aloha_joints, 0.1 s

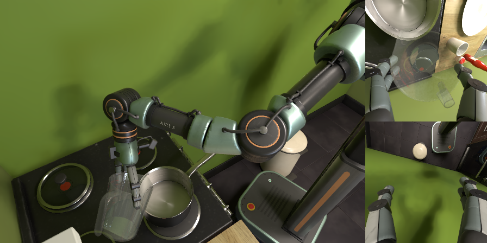R joints 19 147 126 -32 79 109, 314 -324 1455, 0 0 -100, 0 100 0, 126, tips 0 -75 146, 12 74 147, -12 74 147. L joints 10 66 71 39 -101 -43, 349 736 1128, -29 35 -89, -86 30 40, 112, tips 0 67 146, 12 -63 147, -12 -62 147. Torso joints 913. Camera 24 893 1763, 44 -51 -74, -76 -65 0
[0.170, 1.160, 1.238, 0.684, -1.768, -0.745, 0.89, 0.000, 0.067, 0.146, 0.012, -0.063, 0.147, -0.012, -0.062, 0.147, 0.337, 2.561, 2.193, -0.556, 1.379, 1.902, 1.00, 0.000, -0.075, 0.146, 0.012, 0.074, 0.147, -0.012, 0.074, 0.147, 0.913]

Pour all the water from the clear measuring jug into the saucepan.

[0.076, 1.199, 1.278, 0.709, -1.740, -0.853, 0.77, 0.000, 0.048, 0.150, 0.012, -0.038, 0.149, -0.012, -0.039, 0.149, 0.338, 2.556, 2.193, -0.559, 1.381, 1.905, 1.00, 0.000, -0.075, 0.146, 0.012, 0.074, 0.147, -0.012, 0.074, 0.147, 0.913]
